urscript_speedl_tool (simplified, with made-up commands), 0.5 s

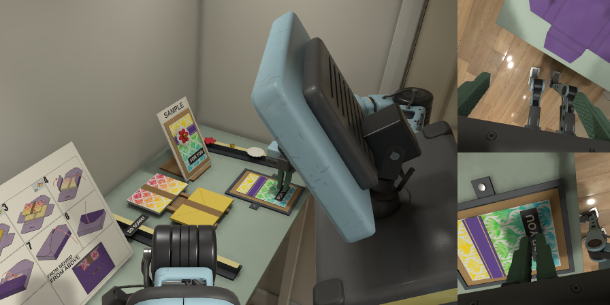R 204 759 1061, -1 100 1, 90 1 -43, 8. L -26 587 383, 0 100 0, 15 0 99, 110. Base. Camera 795, 3 53 85, 100 -6 0

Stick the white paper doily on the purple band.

right: speedl(in_tool([0.112, -0.143, -0.066, 0.00, 0.00, -0.06]), a=5)
right: rq_move(49)
left: speedl(in_tool([0.000, 0.000, 0.000, 0.00, 0.00, 0.00]), a=5)
left: rq_move(0)
set_base([0.000, 0.000, 0.000])
